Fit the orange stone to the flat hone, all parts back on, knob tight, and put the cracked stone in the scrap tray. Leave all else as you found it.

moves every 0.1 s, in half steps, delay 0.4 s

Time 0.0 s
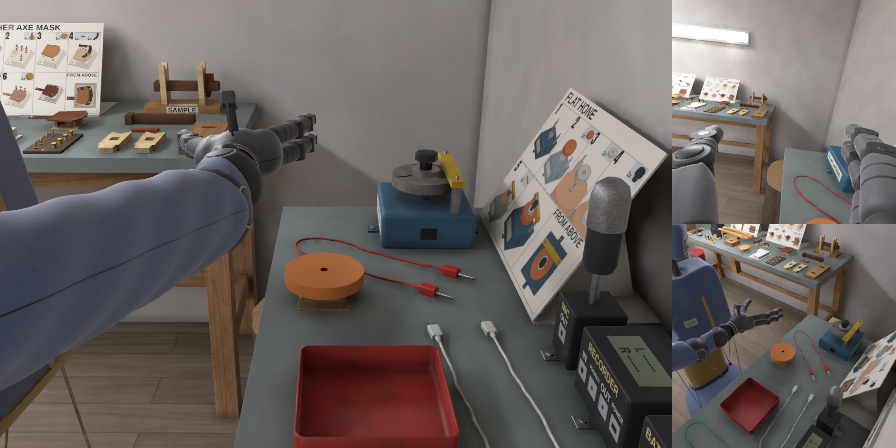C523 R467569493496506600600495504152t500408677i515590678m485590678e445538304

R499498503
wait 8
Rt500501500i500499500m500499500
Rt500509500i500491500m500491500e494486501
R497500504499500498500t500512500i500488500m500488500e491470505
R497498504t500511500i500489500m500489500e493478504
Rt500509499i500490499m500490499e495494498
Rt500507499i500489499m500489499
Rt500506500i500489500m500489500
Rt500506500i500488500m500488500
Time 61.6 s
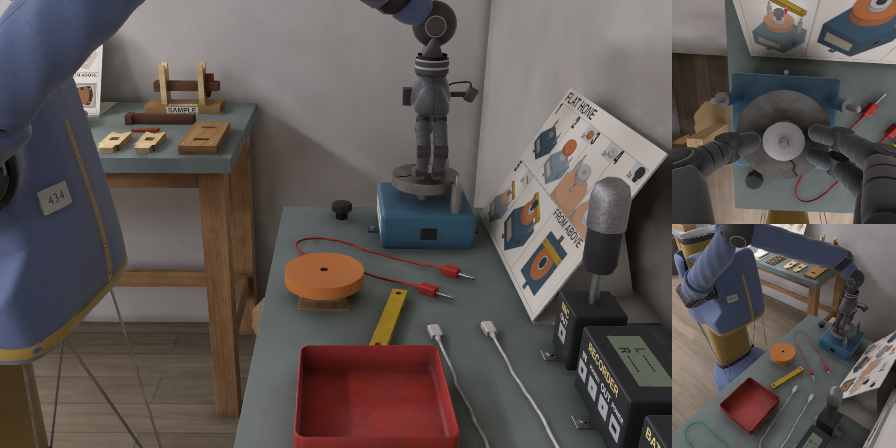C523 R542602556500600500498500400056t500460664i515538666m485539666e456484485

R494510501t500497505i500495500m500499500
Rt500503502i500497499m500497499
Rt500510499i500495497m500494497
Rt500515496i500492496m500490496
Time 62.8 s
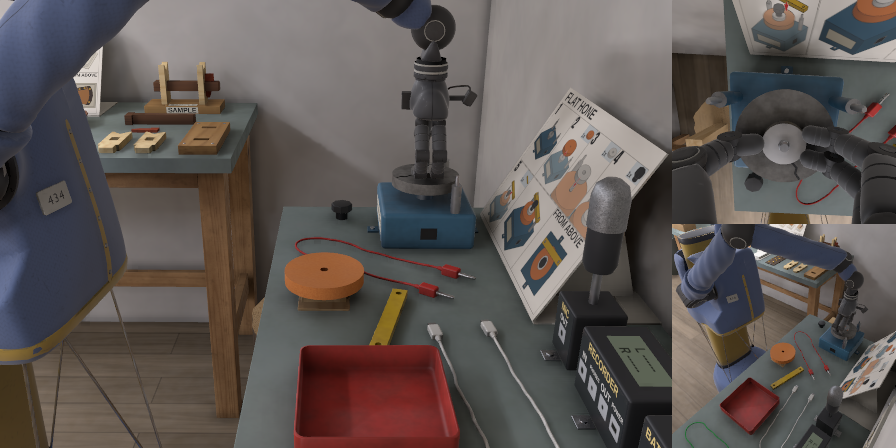C523 R542604556500600501498501400042t500466659i515530659m485530659e457484484

R421488509i500487494
R410512512
R407530512
R407542512e501498470
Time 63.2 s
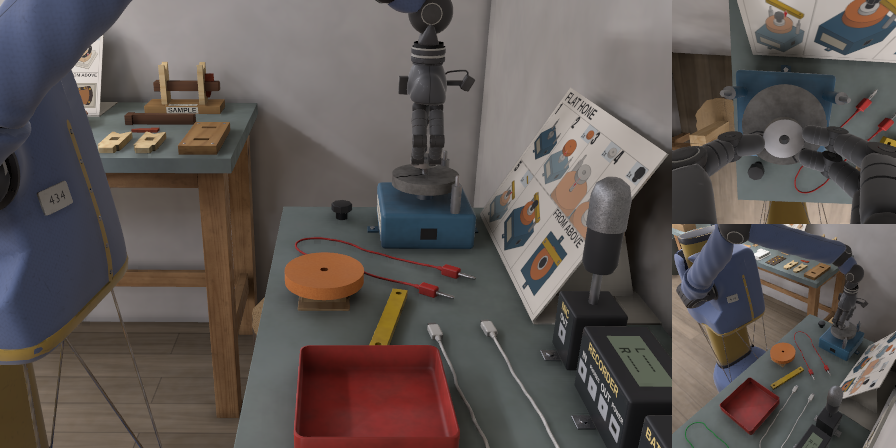C523 R539596556500600500498500400041t500466659i515530661m485529661e453481484

R410546512e503502476
R411552514e510510479
R416556511e516514483
R420560510e519518488
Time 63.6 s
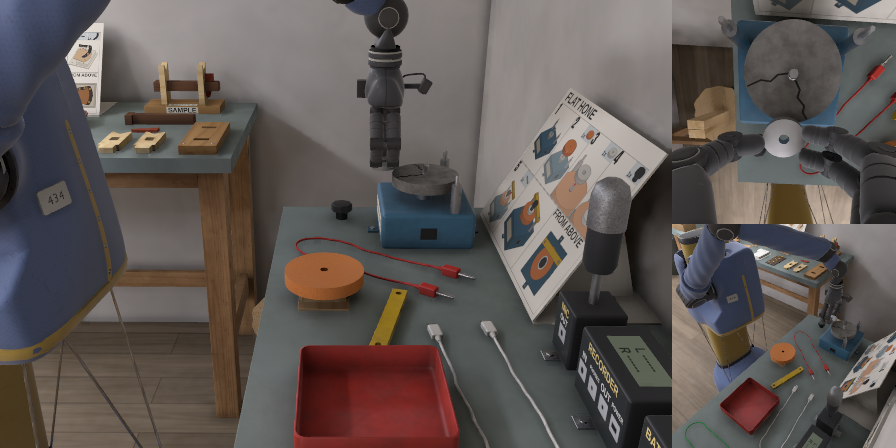C523 R519600558501600500498500400041t500466659i515530661m485529660e449477477

R422564511e524522494
R431568510e528526502
R444566509e530528507
R464558505e529528508
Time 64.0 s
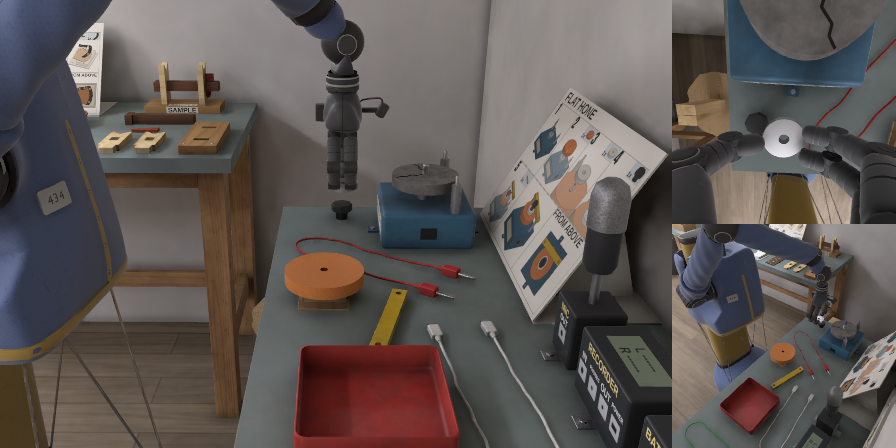C523 R501613561501600500498500400041t500466659i515530661m485529660e450477472

R484542504
R495530503
R498522501
R498516501
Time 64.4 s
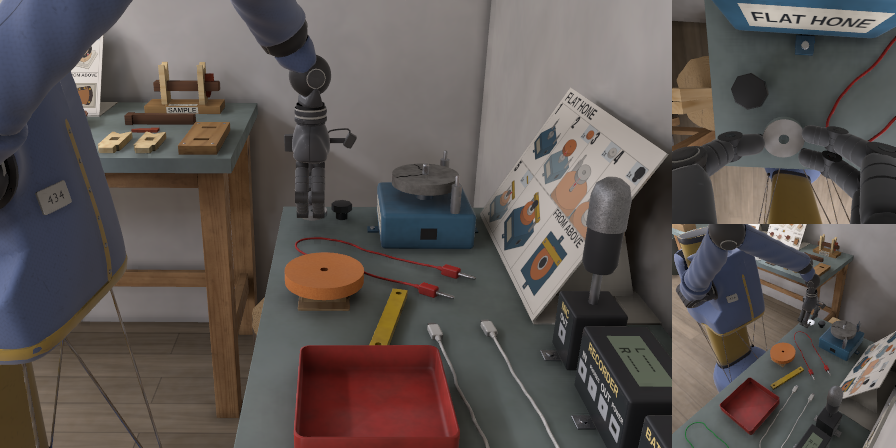C523 R487627562500600500498500400041t500466659i515530661m485529660e455482473

hold
hold
hold
hold
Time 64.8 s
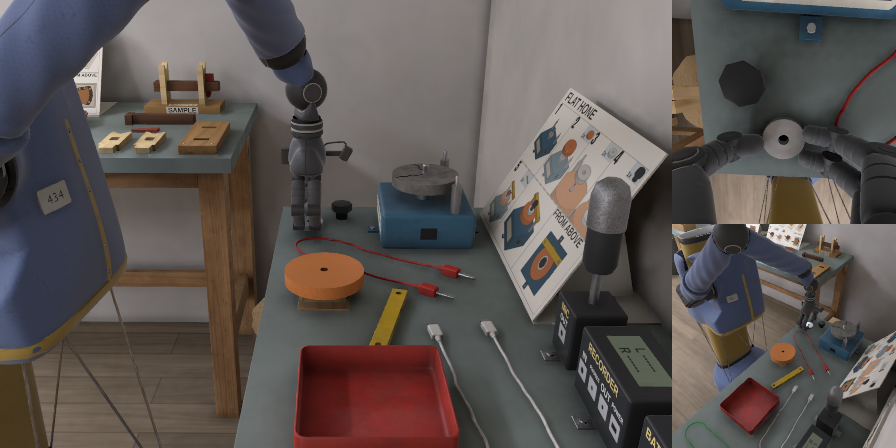C523 R486632562500600500498500400041t500465658i515530660m485528660e458485474

R498510501t500507498i500493498m500494498
Rt500500501i500499500m500499500
R498506501t500498500i500501500m500501500
R498502501t500497500i500503500m500503500
R498498501t500496503i500505501m500505500
R499490503t500494507i500509508m500511508
R499474503t500487517i500515518m500517518
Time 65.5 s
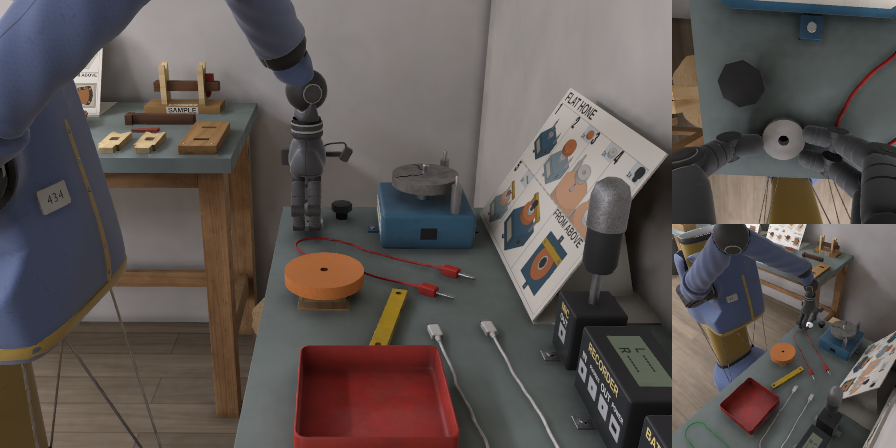C523 R486633562500600500498500400042t500465658i515530660m485528660e459485474

R499460503t500479516i500516515m500518515
R509452500t500476511i500520509m500520509
R520454499t500475504i500522503m500522503e480480492
R528460497t500479500i500522501m500522501
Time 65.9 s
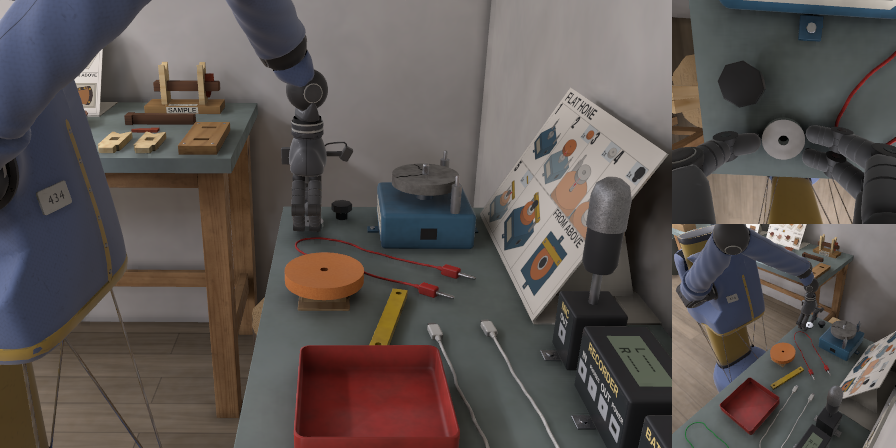C523 R486632562500600500498500400055t500459662i515537664m485536664e458485474

R532462497t500486499i500518501m500519501
R535464498t500492499i500513500m500513500
R538466499t500497500
R538468499
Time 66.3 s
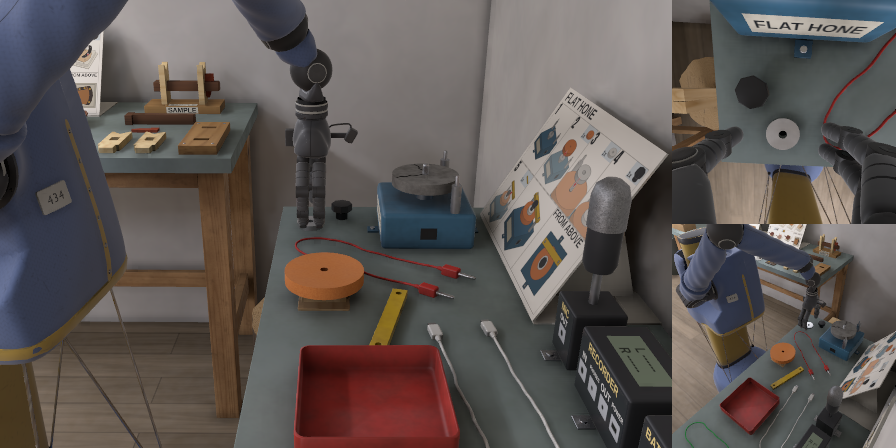C523 R489622562500600500498500400109t500430678i515562678m485562678e454481472

R538468499
R539470498
R541470497
R541470497
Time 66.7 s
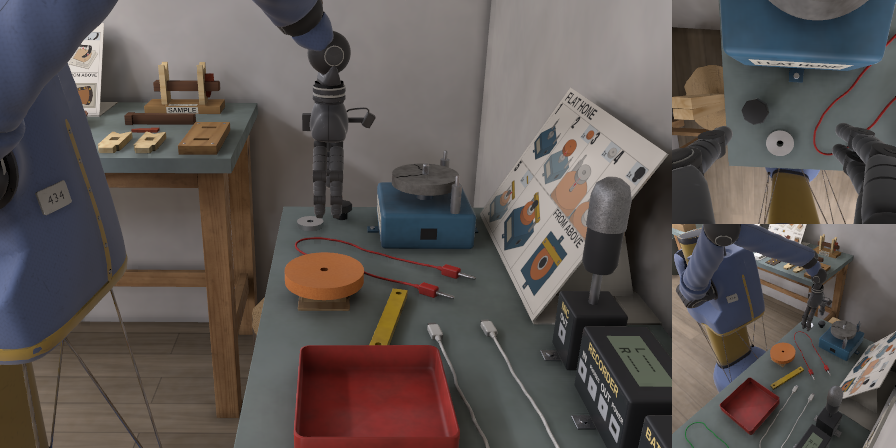C523 R498615561500600500498500400135t500420677i515578678m485578678e452479471

R539470498e494496514
R541472497e495496516
R541472497
R542474499
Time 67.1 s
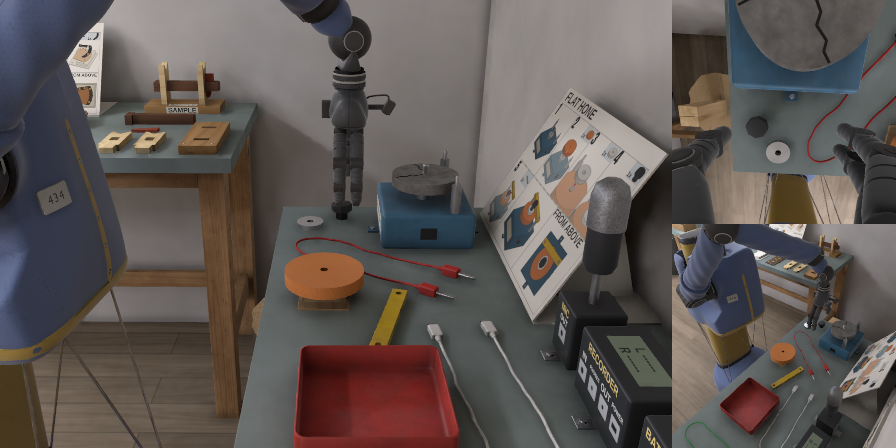C523 R505609560500600500498500400136t500420677i515578678m485578678e451478472

R543476496
R544476498
R542478499
R544480498
